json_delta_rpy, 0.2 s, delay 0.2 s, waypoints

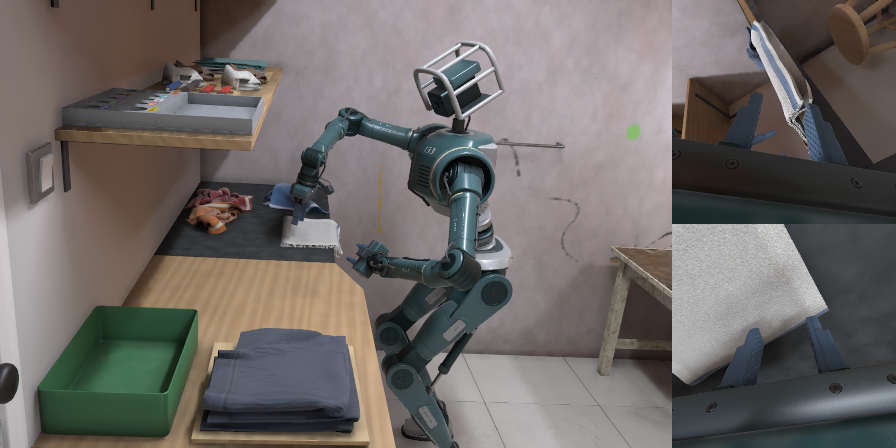R 510 -29 881, 18 -2 -98, 33 94 4, 45. L 322 50 802, 42 -90 -15, 57 38 -72, 43. Base. Camera 507 1955 1516, -6 -95 -31, -100 4 6

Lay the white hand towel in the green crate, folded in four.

{"right": {"position": {"x": 20.3, "y": 17.9, "z": -7.4}, "rotation": {"roll": -3.4, "pitch": 2.3, "yaw": 12.2}}, "left": {"position": {"x": 0.7, "y": -5.7, "z": -16.2}, "rotation": {"roll": -14.3, "pitch": 5.8, "yaw": 5.4}}, "base": {"forward": 0.4, "left": 0.5, "turn_left": 0.0}}
